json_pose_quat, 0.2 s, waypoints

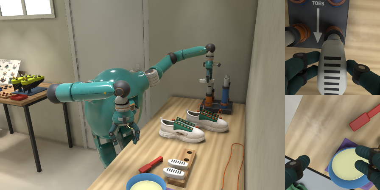R 541 -237 205, 0 1 -100, 39 92 1, 64, tips 0 -41 146, 12 40 147, -12 40 147. L 201 679 245, 0 1 -100, 55 -84 -1, 34, tips 0 26 145, 12 -24 147, -12 -26 147. Base. Camera 1313 -644 710, -79 52 -32, 56 83 -3
{"right": {"position": [0.541, -0.237, 0.205], "rotation": [0.001, -0.197, -0.980, -0.005], "gripper": 0.064, "thumb": [0.000, -0.041, 0.146], "index": [0.012, 0.040, 0.147], "middle": [-0.012, 0.040, 0.147]}, "left": {"position": [0.201, 0.679, 0.245], "rotation": [0.005, -0.959, -0.285, -0.001], "gripper": 0.034, "thumb": [0.000, 0.026, 0.145], "index": [0.012, -0.024, 0.147], "middle": [-0.012, -0.026, 0.147]}, "base": [0.000, 0.000, 0.000]}

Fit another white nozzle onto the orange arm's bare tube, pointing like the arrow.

{"right": {"gripper": 0.065}, "left": {"position": [0.196, 0.675, 0.255], "rotation": [0.004, -0.960, -0.281, -0.002], "gripper": 0.019, "thumb": [0.000, 0.012, 0.141], "index": [0.012, -0.014, 0.144], "middle": [-0.012, -0.013, 0.144]}}
